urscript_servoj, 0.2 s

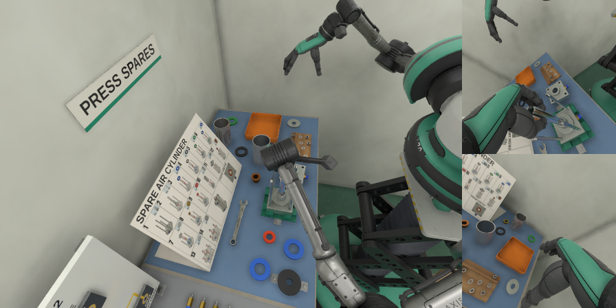R joints 17 69 20 129 71 -96 30, 411 -345 298, 0 0 -100, 100 0 0, 96, tips 15 -12 123, 21 106 124, 4 106 125, -13 107 122, -28 104 102. L joints 62 41 -49 110 91 -82 -32, 428 54 193, 1 0 -100, 0 100 0, 11, tips 15 -33 123, 24 -60 125, 6 -59 124, -10 -43 56, -22 -41 51. Torso joints 262. Base. Camera 426 465 729, 25 -63 -74, -96 -26 -10
servoj([0.2937, 1.2124, 0.3577, 2.2522, 1.2438, -1.6755, 0.5208]) # right
rq_move(0) # right
set_thumb([0.015, -0.012, 0.123]) # right
set_index([0.021, 0.106, 0.124]) # right
set_middle([0.004, 0.106, 0.125]) # right
set_ring([-0.013, 0.107, 0.122]) # right
set_little([-0.028, 0.104, 0.102]) # right
servoj([1.0905, 0.7124, -0.8543, 1.9127, 1.5815, -1.4266, -0.5498]) # left
rq_move(225) # left
set_thumb([0.015, -0.033, 0.123]) # left
set_index([0.024, -0.060, 0.125]) # left
set_middle([0.006, -0.059, 0.124]) # left
set_ring([-0.010, -0.043, 0.056]) # left
set_little([-0.022, -0.041, 0.051]) # left
set_torso([0.262])
set_base([0.000, 0.000, 0.0000])

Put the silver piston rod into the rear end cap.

servoj([0.2983, 1.2170, 0.3502, 2.2478, 1.2452, -1.6713, 0.5212]) # right
servoj([1.0819, 0.7124, -0.8623, 1.9058, 1.5744, -1.4235, -0.5577]) # left
rq_move(255) # left
set_thumb([0.017, -0.048, 0.118]) # left
set_index([0.022, -0.050, 0.122]) # left
set_middle([0.006, -0.054, 0.122]) # left
set_ring([-0.011, -0.043, 0.056]) # left
set_little([-0.021, -0.041, 0.051]) # left
